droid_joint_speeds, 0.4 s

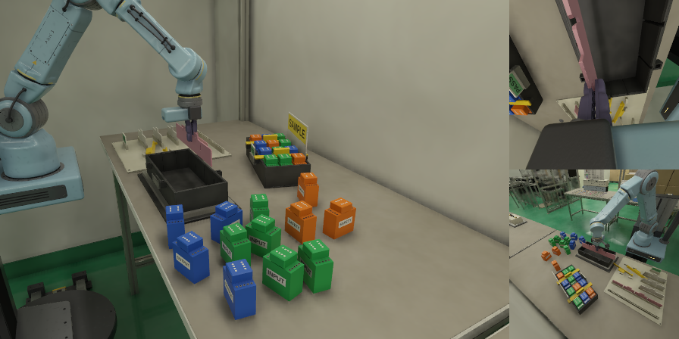R joints 21 30 -14 104 -5 55 36, 483 -257 142, 0 0 -100, -100 0 0, 2. Torso joints 530. Base. Camera 166 -1209 441, 45 81 -38, 88 -48 1

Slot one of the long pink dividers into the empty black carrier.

[0.21, 0.09, 0.00, 0.00, 0.07, -0.10, -0.20, 1.00, 0.000, 0.000, 0.000, 0.000]
